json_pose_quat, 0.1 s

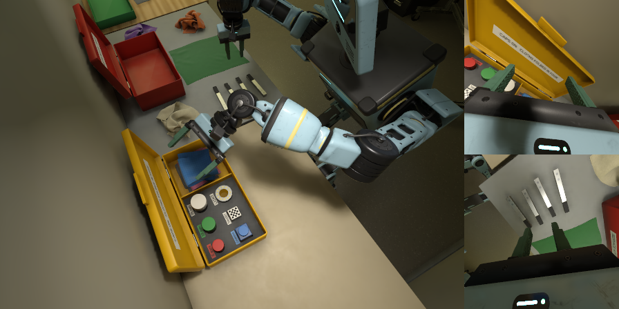R 418 -317 1002, -1 1 -100, 97 -26 -1, 40. L 760 68 1077, 86 5 -51, 26 -90 35, 103. Base. Camera 769 409 1651, -19 -45 -87, -89 46 -5
{"right": {"position": [0.418, -0.317, 1.002], "rotation": [0.007, -0.793, -0.609, -0.001], "gripper": 0.040}, "left": {"position": [0.760, 0.068, 1.077], "rotation": [0.090, 0.844, 0.204, 0.488], "gripper": 0.103}, "base": [0.000, 0.000, 0.000]}

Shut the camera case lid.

{"left": {"position": [0.783, 0.075, 1.083], "rotation": [0.067, 0.836, 0.148, 0.524], "gripper": 0.105}}
